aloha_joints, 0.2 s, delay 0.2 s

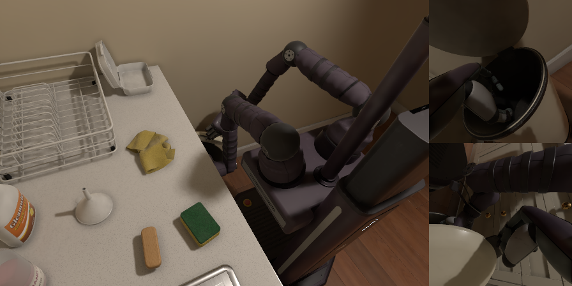R joints -18 82 -9 90 -111 -48 -26, 503 200 565, 23 56 -80, -86 51 10, 0, tips 21 47 89, 16 42 141, 6 35 80, -9 32 70, -23 31 62. L joints 0 108 -20 88 2 -65 -1, 487 197 316, 22 -2 -98, -97 7 -22, 28, tips 15 -11 140, 15 -73 141, 7 -35 79, -9 -32 70, -23 -31 63. Torso joints 429. Camera -298 639 1570, 56 -34 -75, -43 -90 9
[0.006, 1.889, -0.345, 1.530, 0.043, -1.130, -0.014, 0.25, 0.015, -0.011, 0.140, 0.015, -0.073, 0.141, 0.007, -0.035, 0.079, -0.009, -0.032, 0.070, -0.023, -0.031, 0.063, -0.314, 1.430, -0.150, 1.563, -1.945, -0.839, -0.447, 0.00, 0.021, 0.047, 0.089, 0.016, 0.042, 0.141, 0.006, 0.035, 0.080, -0.009, 0.032, 0.070, -0.023, 0.031, 0.062, 0.429]

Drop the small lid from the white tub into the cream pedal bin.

[-0.056, 1.758, -0.342, 1.791, 0.046, -1.243, 0.007, 0.11, 0.015, -0.021, 0.140, 0.015, -0.061, 0.141, 0.007, -0.035, 0.079, -0.009, -0.032, 0.070, -0.023, -0.031, 0.062, -0.314, 1.430, -0.150, 1.563, -1.945, -0.838, -0.448, 0.00, 0.021, 0.046, 0.089, 0.016, 0.042, 0.140, 0.006, 0.035, 0.080, -0.009, 0.032, 0.071, -0.023, 0.031, 0.062, 0.429]
